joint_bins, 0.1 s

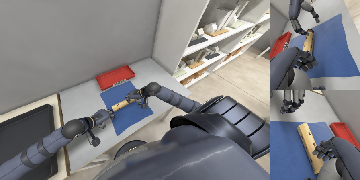R joints -2 43 -20 130 41 -69 -2, 386 -173 80, 1 0 -100, 74 67 1, 56, tips 14 11 124, 21 81 126, 4 82 126, -13 82 121, -28 84 109. L joints 41 44 -77 129 38 -54 17, 345 28 79, 3 -5 -100, -41 91 -6, 50, tips 15 -14 124, 21 -79 125, 4 -80 125, -12 -80 122, -27 -82 109. Torso joints 750. Base. Head -29 54. Camera 115 -35 652, 52 -28 -81, -48 -88 0

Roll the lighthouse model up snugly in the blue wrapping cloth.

126 141 128 125 153 136 102 148 128 128 128 128 128 128 128 128 128 128 128 128 128 128 128 129 123 123 126 130 128 121 134 128 128 128 128 128 128 128 128 128 128 128 128 128 128 128 128 128 128 128 128 128
